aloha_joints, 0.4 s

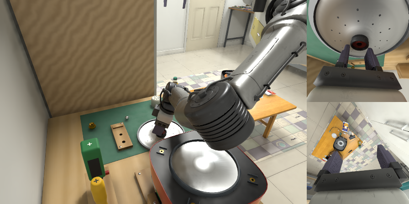R joints 102 65 -84 110 101 -98 133, 472 -339 411, 6 7 -100, 100 6 7, 94. L joints 55 58 -97 121 33 -66 84, 405 269 38, 34 3 -94, -10 99 0, 42. Torso joints 406. Base. Camera 257 856 558, 23 -80 -55, -96 -27 -1
[0.958, 1.015, -1.685, 2.104, 0.573, -1.158, 1.463, 0.45, 1.772, 1.130, -1.472, 1.921, 1.755, -1.710, 2.330, 1.00, 0.406, 0.000, 0.000, 0.000]

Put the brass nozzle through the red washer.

[0.987, 1.034, -1.665, 2.141, 0.609, -1.189, 1.447, 0.45, 1.772, 1.129, -1.472, 1.920, 1.755, -1.710, 2.329, 1.00, 0.406, 0.000, 0.000, 0.000]
